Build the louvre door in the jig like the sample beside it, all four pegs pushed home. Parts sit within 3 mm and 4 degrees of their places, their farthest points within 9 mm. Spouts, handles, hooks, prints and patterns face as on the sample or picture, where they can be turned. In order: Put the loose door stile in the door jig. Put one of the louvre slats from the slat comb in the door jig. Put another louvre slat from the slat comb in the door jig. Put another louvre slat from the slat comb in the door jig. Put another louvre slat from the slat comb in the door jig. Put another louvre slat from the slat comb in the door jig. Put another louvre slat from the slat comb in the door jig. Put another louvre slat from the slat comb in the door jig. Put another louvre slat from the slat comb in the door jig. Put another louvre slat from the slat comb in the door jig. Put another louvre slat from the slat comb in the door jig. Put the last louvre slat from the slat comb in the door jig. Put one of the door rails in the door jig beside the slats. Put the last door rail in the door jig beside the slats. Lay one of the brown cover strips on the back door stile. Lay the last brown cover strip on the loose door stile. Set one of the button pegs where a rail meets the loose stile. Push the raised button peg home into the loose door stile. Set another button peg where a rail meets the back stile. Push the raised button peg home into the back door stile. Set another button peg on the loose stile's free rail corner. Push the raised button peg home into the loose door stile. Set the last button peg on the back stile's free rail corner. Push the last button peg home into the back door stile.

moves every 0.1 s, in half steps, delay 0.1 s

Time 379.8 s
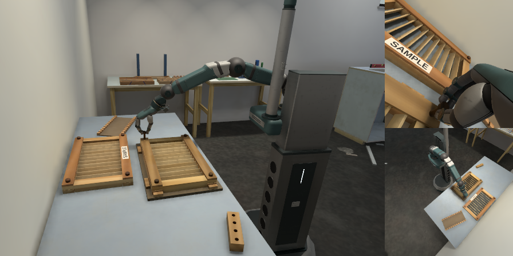C522 R445628555498600500401498488009t516534624i524558625m506557625e556545572

R497512500498502499500t500526490i498489496m499486493
R497516500t500526489m499485492
R499518502t501526489
R500518500
R500516500
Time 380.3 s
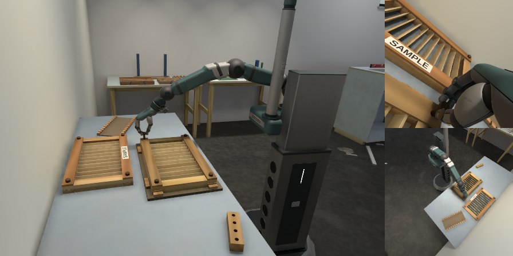C522 R444630555498600499401498489008t516534624i524558625m507557625e555547572

hold
R502508501
hold
hold
Rt501520493i498492497m498488494
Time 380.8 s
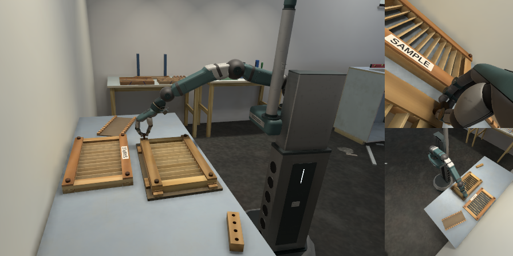C522 R444631555498600499401498489008t516534624i524558625m507557625e555547572

Rt500507498i499497499m499496498
Rt500499500i500501500m501501500
Rt500497500i500503500m501503500
Rt500495500i500505500m501505500
Rt500493500i500509500m500510500
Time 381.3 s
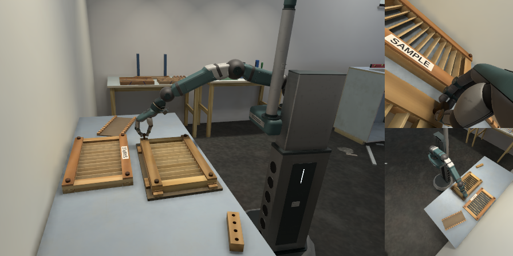C522 R444632555499600499401498489015t515531624i524562625m507560625e555547572

Ri500507500
Rt500497500i500503500m499504500
R500496500
R500482500
R498468499t500501500
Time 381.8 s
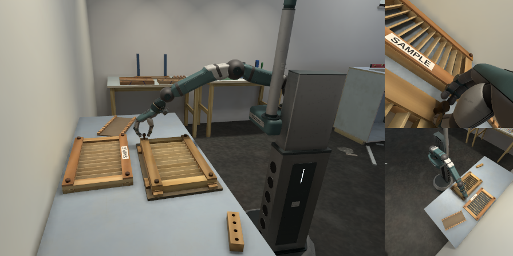C522 R444631555499600499401499489027t515526624i524567625m506568625e555547572

R484468498501500498500
R469480494501498498500
R471500495501498498500
R482514497
R496522499
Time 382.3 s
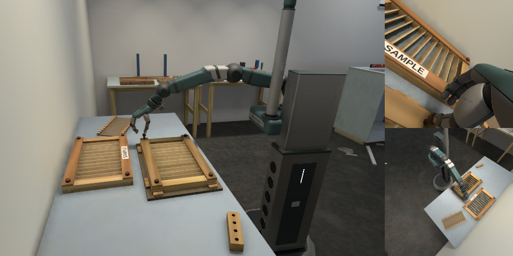C522 R439627554500600500401500488026t516527624i524567625m506568625e553555572

R500526500500500500500
R500534500t499500500
R500536500
R500534500
R502530501
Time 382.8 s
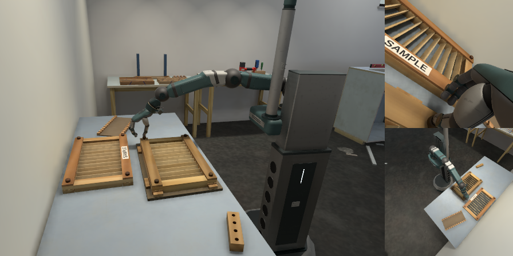C522 R439633554500600500401500488026t515527624i524567625m506568625e552559571

R502526501t499499500
hold
hold
R499510502t500491501i500507500m500507500
R502492501t500484501i500512500m500512500
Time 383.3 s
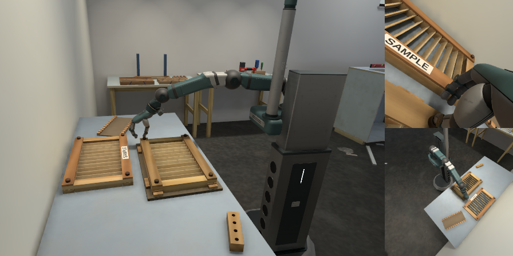C522 R439633554500600500401500488031t515525624i524571625m506571625e552560571

R510470503t500481500
R526448502
R542434504t500498500
R553434503t500503500
R558432504t500504500
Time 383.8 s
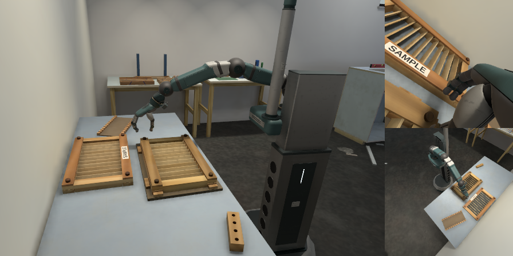C522 R446621555499600500401499488053t515511624i524579625m506579625e558539572

R560432503t500503500
R558434504
R553442503
R539456502
R526470502
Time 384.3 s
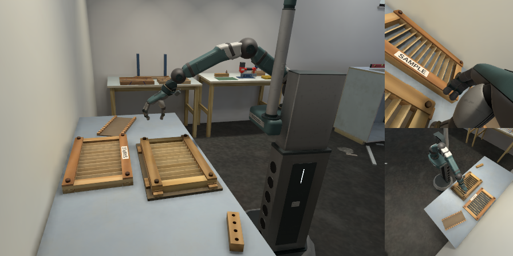C522 R460606555499600500401499488050t515514624i524579625m506579625e569519573

R512486501
hold
R501500498
hold
hold
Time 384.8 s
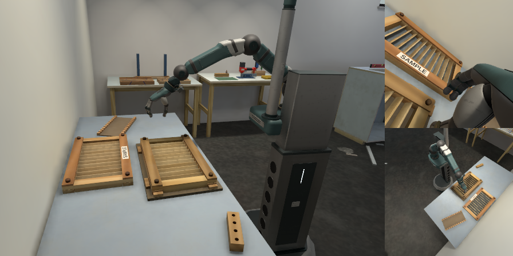C522 R462604555500600500401500488050t515514624i524579625m506579625e571518573

hold
hold
hold
hold
hold
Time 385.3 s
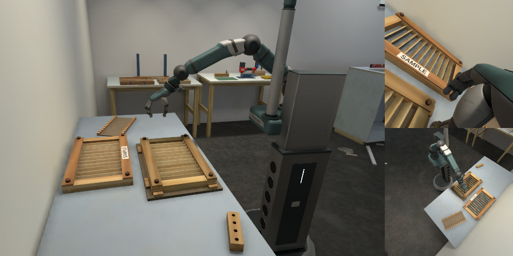C522 R462604555500600500401500488050t515514624i524579625m506579625e571518573

done
